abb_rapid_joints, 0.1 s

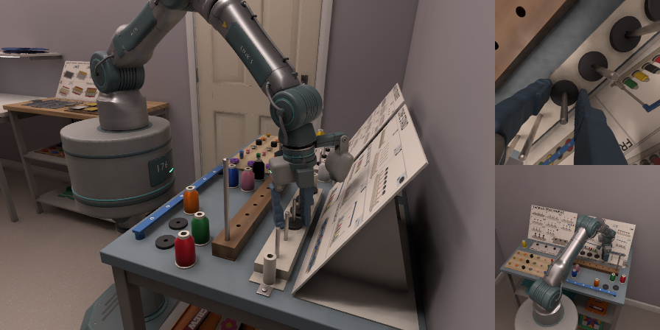R joints 23 54 80 8 42 37, 661 -241 39, 11 5 -99, 90 41 12, 42. Torso joints 236. Base. Camera 716 -834 395, -27 89 -37, 95 30 1
MoveAbsJ [22.9,54.2,79.5,8.1,41.7,36.6], vmax, fine, tool0;
g_MoveTo 41.5;
Set_torso [235.9];
Set_base [0.0,0.0,0.0];

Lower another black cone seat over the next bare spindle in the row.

MoveAbsJ [22.9,54.3,79.5,8.1,41.6,36.5], vmax, fine, tool0;
g_MoveTo 56.5;
Set_base [0.1,-0.1,0.0];
